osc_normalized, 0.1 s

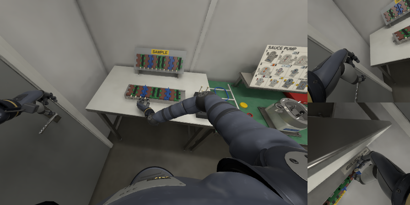R 637 -48 49, 94 -33 -4, 30 89 -34, 23, tips 15 28 124, 24 66 125, 6 67 125, -10 41 62, -22 40 56. L 479 375 286, 26 0 -97, -97 0 -26, 29, tips 15 -17 125, 15 -77 125, 6 -44 74, -10 -40 66, -22 -39 60. Base. Head -11 52. Camera 124 -14 663, 60 -12 -79, -19 -98 0

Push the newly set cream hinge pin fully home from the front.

[-0.024, 0.008, 0.002, 0.000, 0.000, 0.000, 0.53, 0.000, 0.000, 0.000, 0.000, 0.000, 0.000, 0.000, 0.000, 0.000, 0.000, -0.001, 0.009, 0.000, 0.000, 0.000, 0.000, 0.000, 0.000, 0.000, 0.000, 0.000, 0.41, 0.000, 0.000, 0.000, 0.000, 0.000, 0.000, 0.000, 0.000, 0.000, 0.000, 0.000, 0.000, 0.000, 0.000, 0.000, 0.000, 0.000, 0.000, 0.000, 0.000]
